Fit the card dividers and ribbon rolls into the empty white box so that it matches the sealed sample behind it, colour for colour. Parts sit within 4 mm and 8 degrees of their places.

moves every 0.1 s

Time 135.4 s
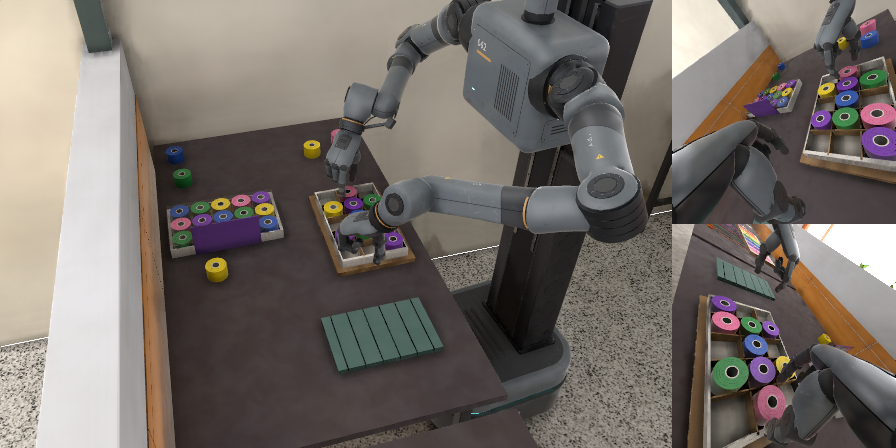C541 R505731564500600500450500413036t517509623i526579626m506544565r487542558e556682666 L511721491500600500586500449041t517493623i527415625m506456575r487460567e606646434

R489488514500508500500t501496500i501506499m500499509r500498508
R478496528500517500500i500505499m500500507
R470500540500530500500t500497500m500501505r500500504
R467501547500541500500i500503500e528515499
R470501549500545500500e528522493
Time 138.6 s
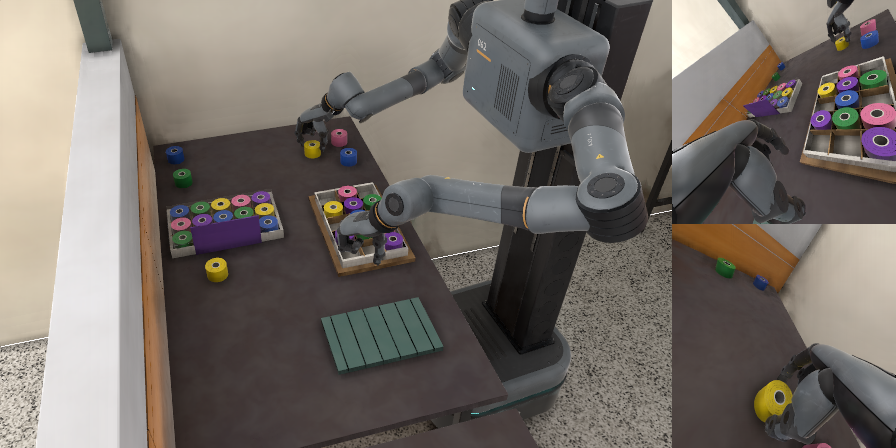C541 R482739625501600500413501550028t517515624i526574625m506544574r487540566e580695661 L511721491500600500586500449041t517493623i527415625m506456575r487460567e606646434

R500484499500499500500i499490498e496496505
R500476490500493500500t502512499i499488498m500500497r500500497e493493507
R499473478500484500500i499489498m500500497r500500497e490491508
R497478463500470500500m500500497e487487511
R497486452500457500500m500500497r500500497e483482514
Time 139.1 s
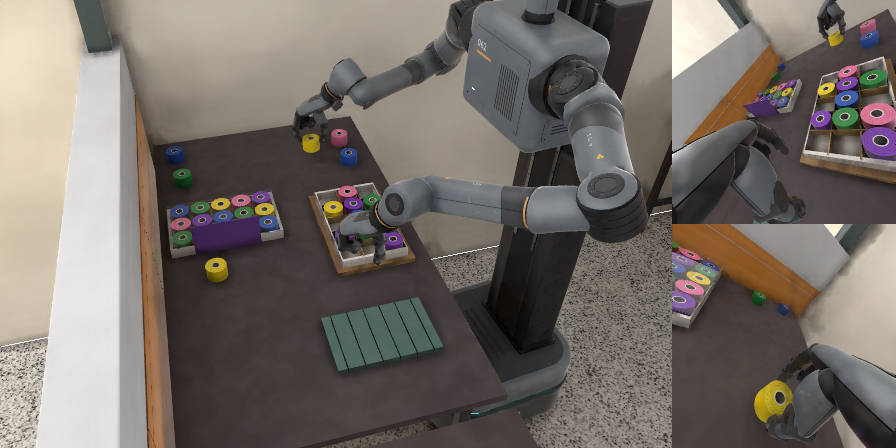C541 R481727613500600500402500518027t516515624i526573625m506544569r487541561e576691665 L511721491500600500586500449041t517493623i527415625m506456575r487460567e606646434

R497492445500451500500
R497496443500451500500m500500497r500500497
R499498444499451499500
R503498447499450499500m500500497r500501498
R509498451499450500500
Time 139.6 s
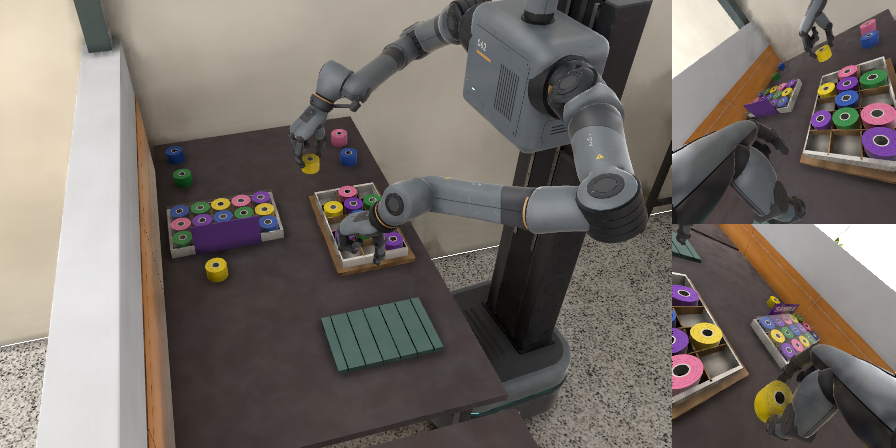C541 R481725583500600501427501432027t516515624i526573625m506544565r487541558e558681669 L511721491500600500586500449041t517493623i527415625m506456575r487460567e606646434

R513498455499450500500
R518499458499450499500m500501498r500501499
R524498460499451499500e466495481
R530498463499451499500e470503476
R537498464499450498500
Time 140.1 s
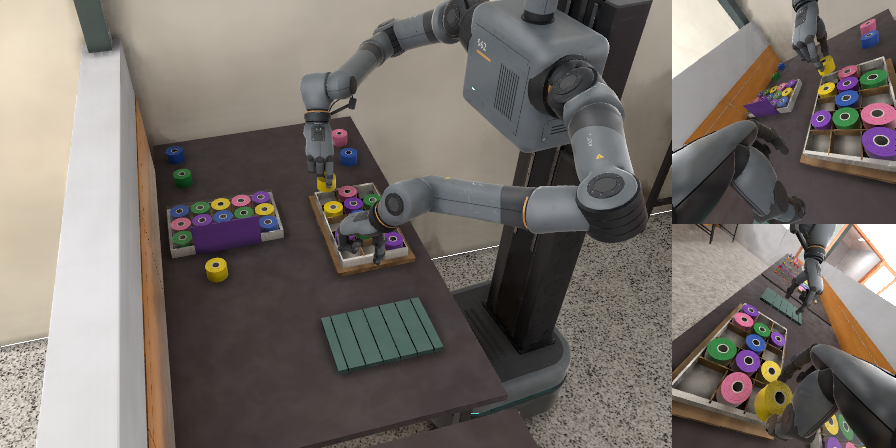C541 R494725562499600501510501401028t516515624i526573625m506545563r486542557e539675661 L511721491500600500586500449041t517493623i527415625m506456575r487460567e606646434

R545498465499450498500
R551498466500450499500
R554499467500451499500
R552500469500454499500
R540502477500469499500
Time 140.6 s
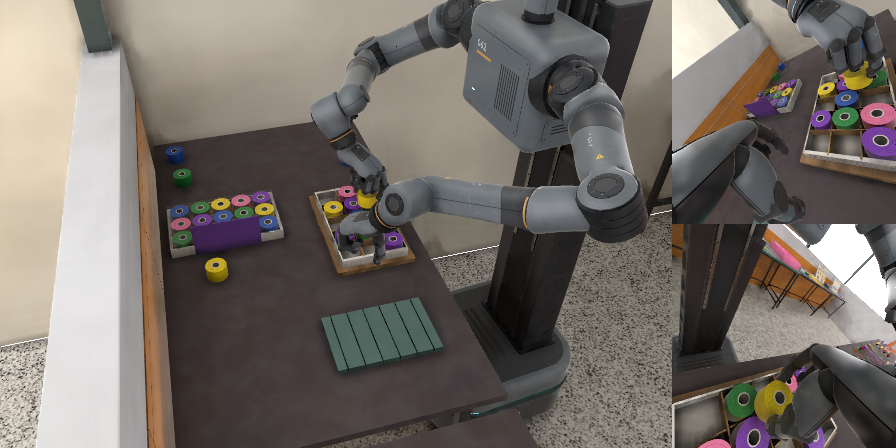C541 R521724545500600500583500444028t516515624i526573625m506545563r486542557e525679642 L511721491500600500586500449041t517493623i527415625m506456575r487460567e606646434

R526503485500486500500
R515503492500496500500
R508501496500499499500t504511499r500501500
hold
hold
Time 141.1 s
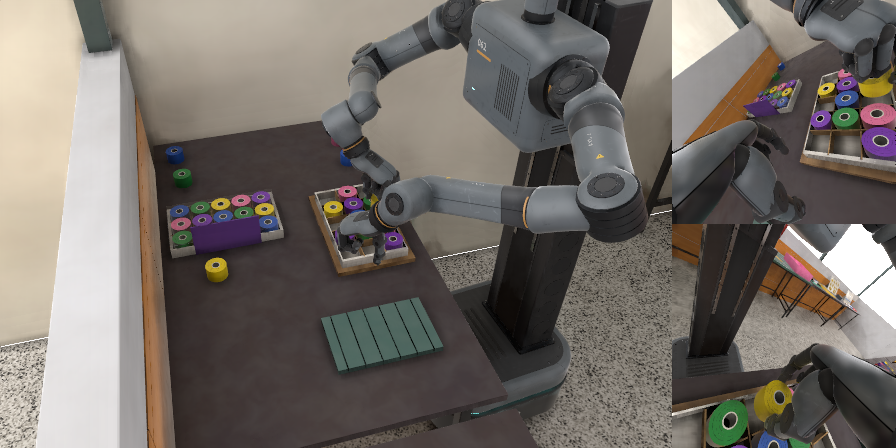C541 R527725542500600500587500450028t518515624i526573625m506545563r486543557e524681636 L511721491500600500586500449041t517493623i527415625m506456575r487460567e606646434

hold
Rt501512499
hold
hold
R499506500
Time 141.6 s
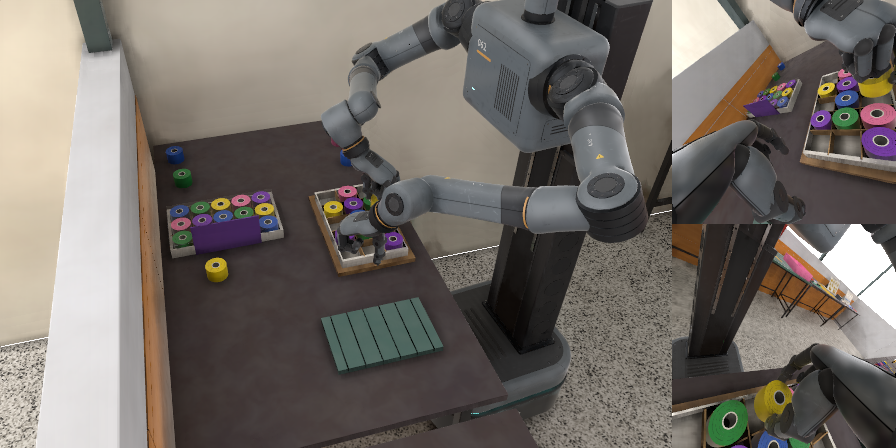C541 R526725542500600500587500450028t517515624i526573625m506545563r486543557e524682636 L511721491500600500586500449041t517493623i527415625m506456575r487460567e606646434

R498512500
R499513500
R500513500
R500513500
R500513500
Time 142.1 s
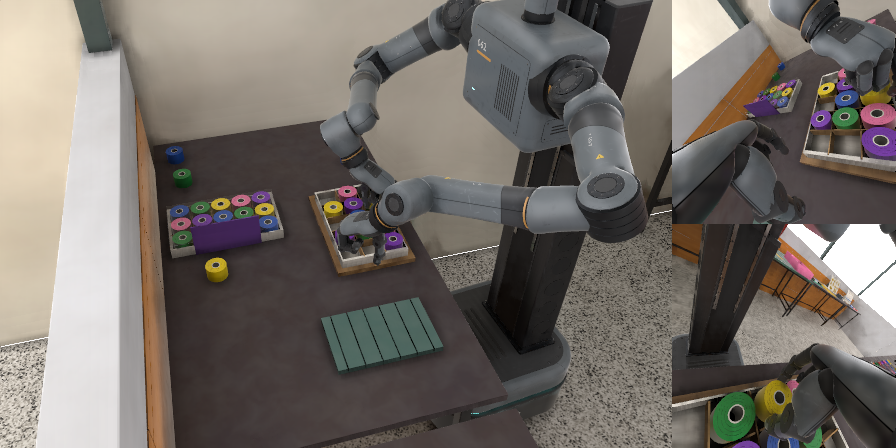C541 R526733541501600500587500450028t517515624i526573625m506545563r486543557e525684636 L511721491500600500586500449041t517493623i527415625m506456575r487460567e606646434

R500512500
R500510500
R500505500
hold
hold
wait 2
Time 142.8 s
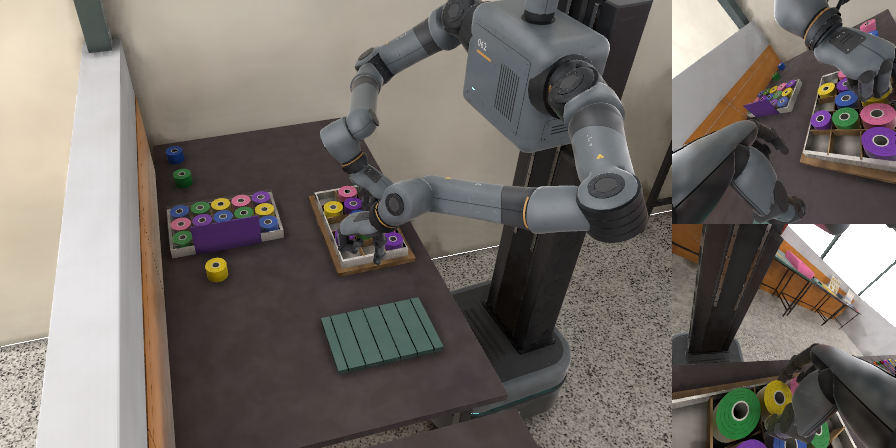C541 R526736541501600500587499450028t517515624i526573625m506545563r486543557e526685635 L511721491500600500586500449041t517493623i527415625m506456575r487460567e606646434

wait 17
Rt501506499i500495499
R500500500t500499500i500499500
Ri500501500
Rt500499500i500502500
R500496500t500499500i500503500
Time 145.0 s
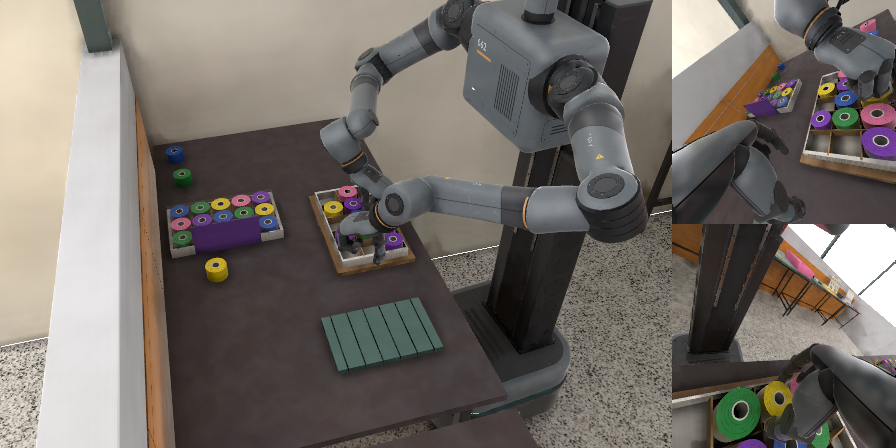C541 R526736541501600500587500450031t517512624i526574625m506545563r486543557e526685635 L511721491500600500586500449041t517493623i527415625m506456575r487460567e606646434

R500492500t500498500i500503500
R500485500t500496500i500507500m500499504r500498504
R499482503t500499500i500504500m500498507r500498506
R496488518t500496500i501508500m500499508r500498507
R492496536m500500507r500499505
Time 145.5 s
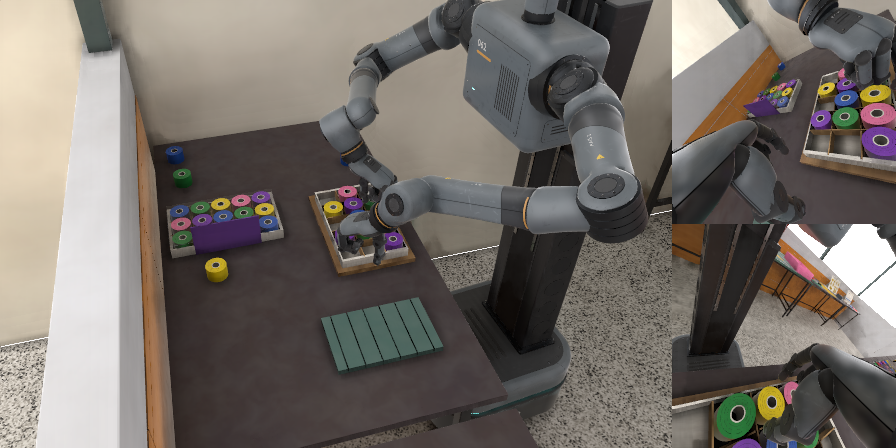C541 R525729543500600500587500450035t517510624i527580625m506543568r487541561e525682639 L511721491500600500586500449041t517493623i527415625m506456575r487460567e606646434

R487500552m500501505r500499504
R485501562i500501500
R485501566m500500502r500500502
R484501566
R484501565501499500500
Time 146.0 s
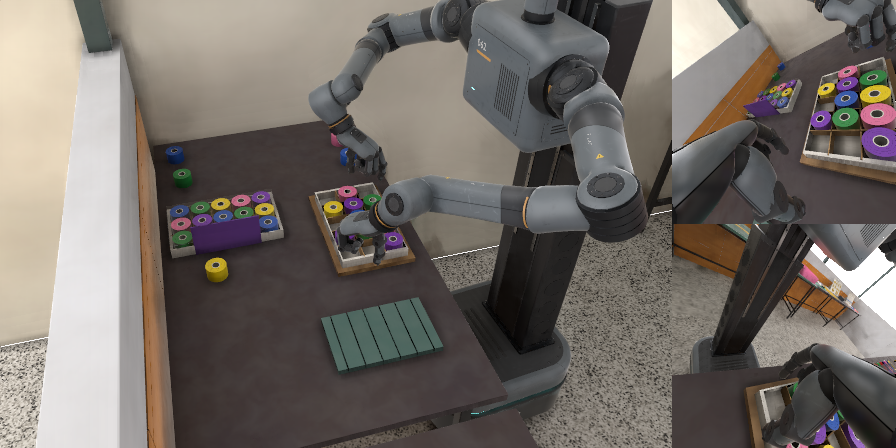C541 R517729577500600499586500450041t517507624i527585625m506544575r487540566e536669662 L511721491500600500586500449041t517493623i527415625m506456575r487460567e606646434

R484501566
R484501566
R485502560
R488503546
R493503529
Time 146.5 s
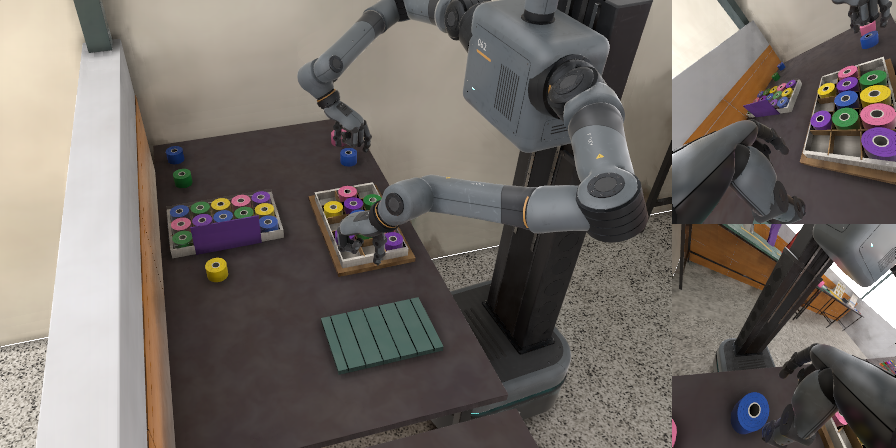C541 R509730609500600500587500450041t517507624i527585625m506544575r487540567e547653674 L511721491500600500586500449041t517493623i527415625m506456575r487460567e606646434

R496502516
R498502508
hold
hold
hold
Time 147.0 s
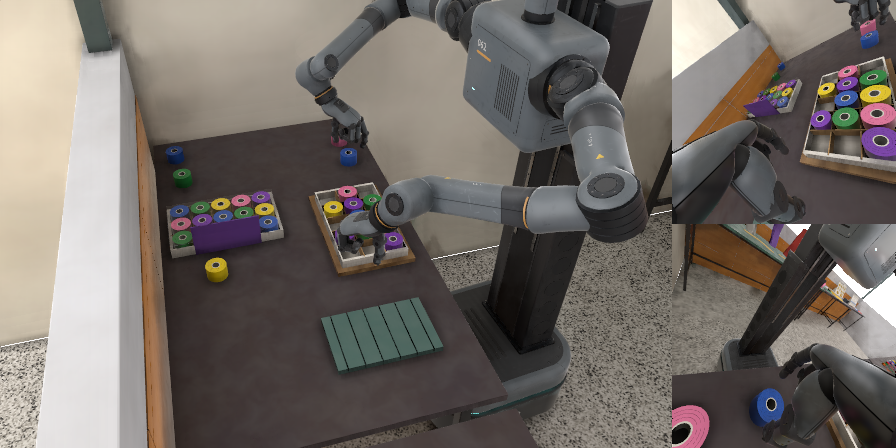C541 R508731614500600500587500450041t517507624i527585625m506544575r487540567e547652675 L511721491500600500586500449041t517493623i527415625m506456575r487460567e606646434

hold
hold
R499506498
R498512496i500497500
R499517497t500502500i499495500
R499517499
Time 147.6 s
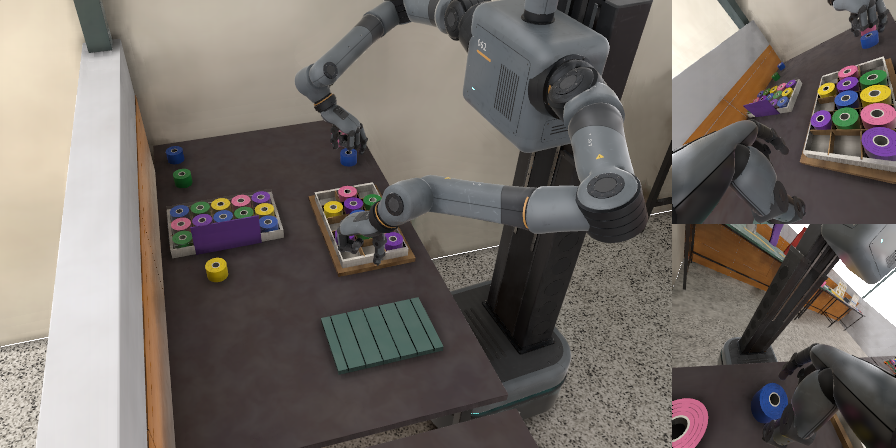C541 R508737613500600500587500450039t517507624i527582625m506544575r487540567e547656674 L511721491500600500586500449041t517493623i527415625m506456575r487460567e606646434

R500512500t500502500i499495500
R500506500t500502500i499495500
Rt500502500i500495500
Rt500502500i500495500
Rt500503500i500495500
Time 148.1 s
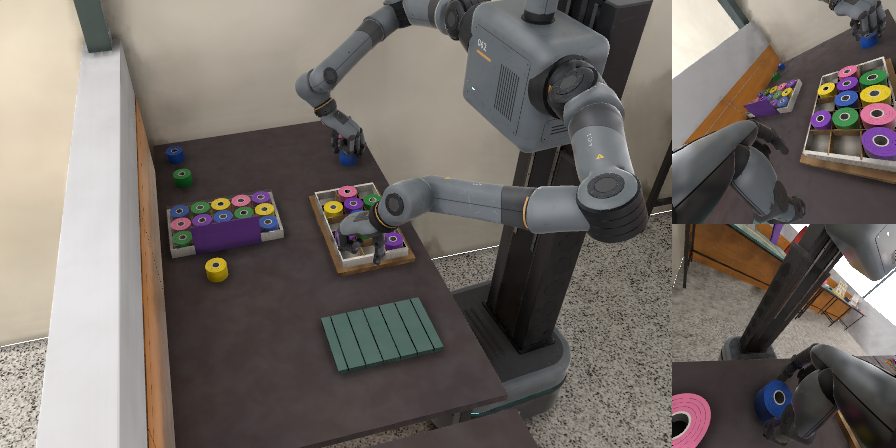C541 R508739613500600500587500450033t517510624i526575625m506544575r487540567e547658673 L511721491500600500586500449041t517493623i527415625m506456575r487460567e606646434

Rt500503500i500495500
Rt500504500i500495500
R500499500t500500499i500499500
R500492500t500504499i500496499r500500499e498492501
R501484498t500508499i499492498m500500497r500500497
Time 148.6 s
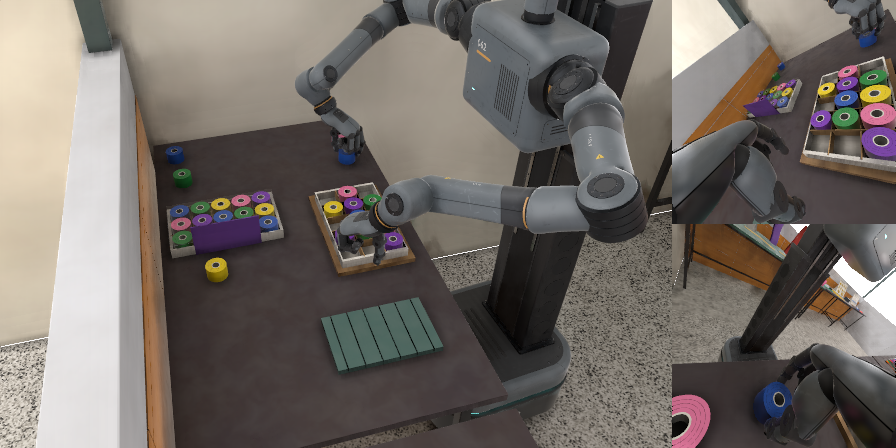C541 R507737613500600500587501450029t517512623i526571625m506544575r487540566e546657674 L511721491500600500586500449041t517493623i527415625m506456575r487460567e606646434

R503478492t501511500i499490498
R505475484m500500497r500500497
R508477467t502512499i499489498m500500497r500500497
R512483452m500500497r500500497
R514489443m500500497r500500497
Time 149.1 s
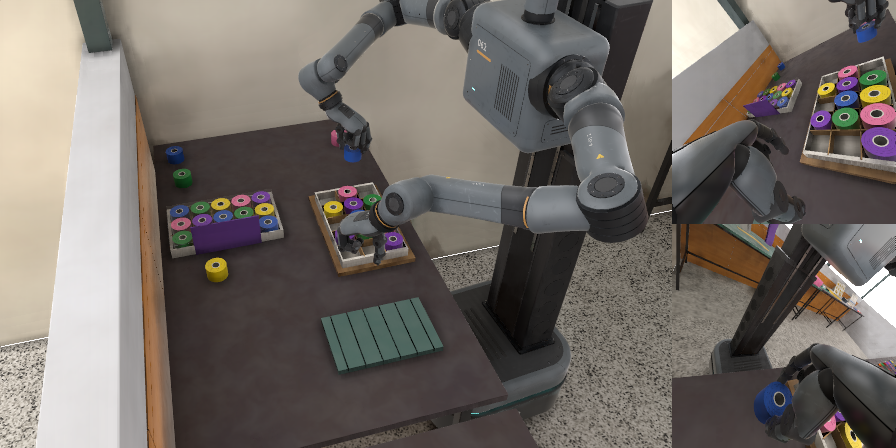C541 R511727599500600501587501450028t516513624i526571625m506544570r487540562e543657672 L511721491500600500586500449041t517493623i527415625m506456575r487460567e606646434

R514494442m500500497r500500497
R514497442499500500500
R513498446m500500497r500501497
R510500461
R507502476m500500497
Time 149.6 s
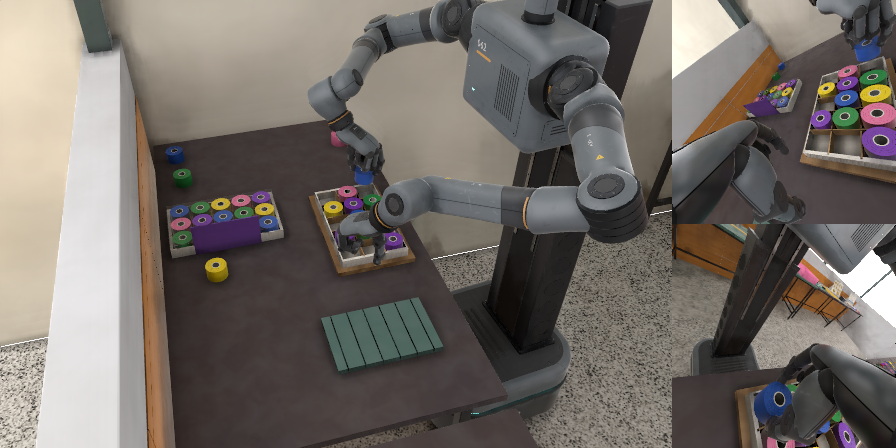C541 R518725569500600501587500451028t516513623i526571625m506544566r487541557e533671658 L511721491500600500586500449041t517493623i527415625m506456575r487460567e606646434

R504503488i499488497m500501498r500501499
R502502494
R501501497
R500500499
hold
hold
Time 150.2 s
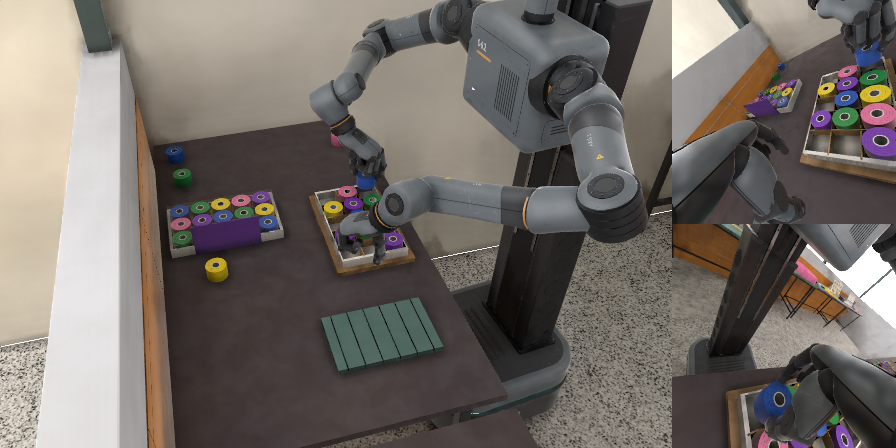C541 R519726567500600500587500450028t516513623i526571625m506545564r486542557e532673656 L511721491500600500586500449041t517493623i527415625m506456575r487460567e606646434

hold
hold
R501505500
R502510500
R502512500
R501513500
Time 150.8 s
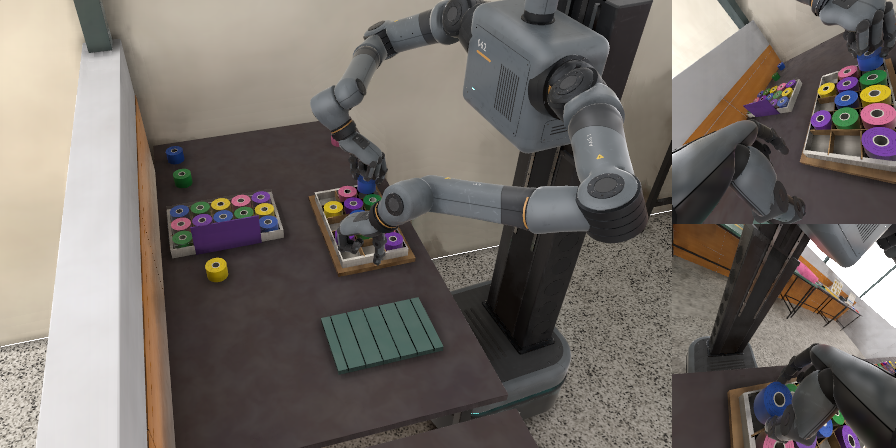C541 R520729567500600500587500450028t516513623i526571625m506545564r486542557e532674655 L511721491500600500586500449041t517493623i527415625m506456575r487460567e606646434

R500514500
R500514500
R500511500
R500509500
R500505500
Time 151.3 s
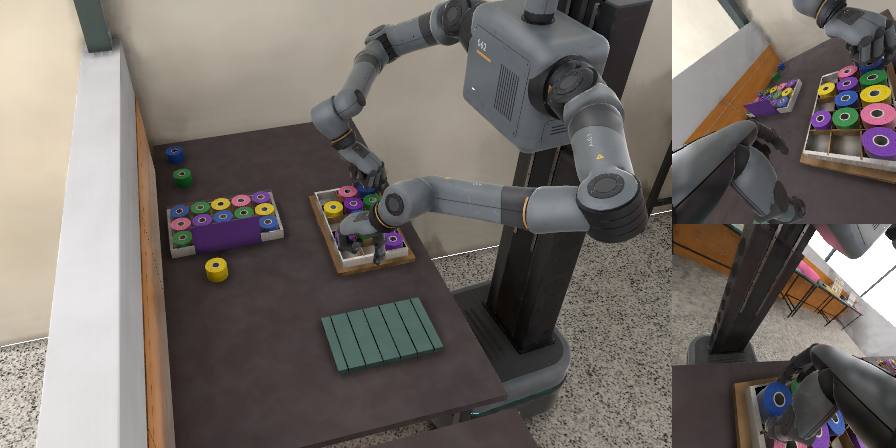C541 R520736567500600500587500451028t516513623i526570625m506545564r486542557e533677655 L511721491500600500586500449041t517493623i527415625m506456575r487460567e606646434

hold
hold
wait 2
Rt501506500i499495499
R500500500t500499500i500499500
R500500500500501500500i500501500
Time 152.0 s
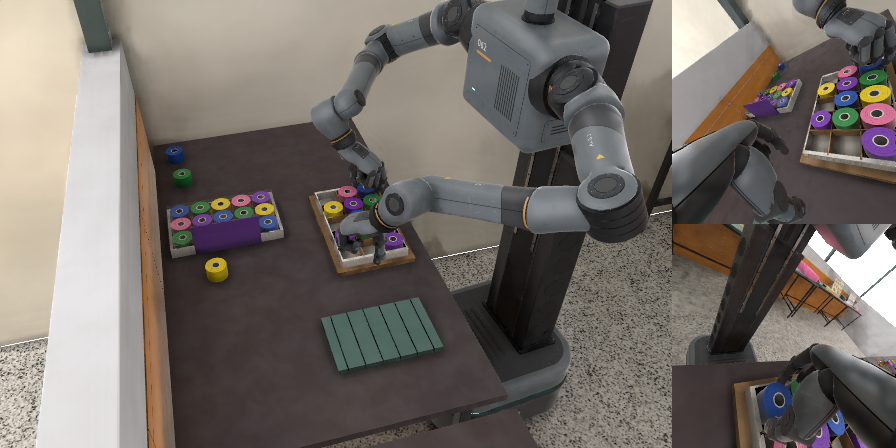C541 R520736566500600500587500450030t516511623i526571625m506545564r486542557e533677654 L511721491500600500586500449041t517493623i527415625m506456575r487460567e606646434

Rt500499500i500502500
R500496501t500499500i500503500
R500492500t500498500i500503500
R500486500t501496500i501509500m500499504r500499504
R500482503t501499500i501506500m500499507r500499505
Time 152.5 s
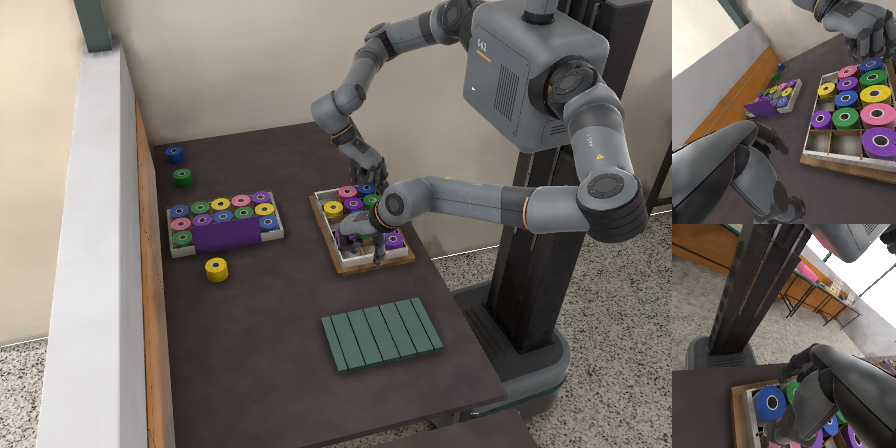C541 R520732567500600500587500450035t516509623i526575625m506544564r487542557e533676655 L511721491500600500586500449041t517493623i527415625m506456575r487460567e606646434

R496487518t501496500i501510500m500499507r500499505
R491496536t500498500m500500506r500499506
R487500553t500499500m500500504r500499505e517471530
R485501563t500501500m500500503e520465531
R483501567r500500502e521465527
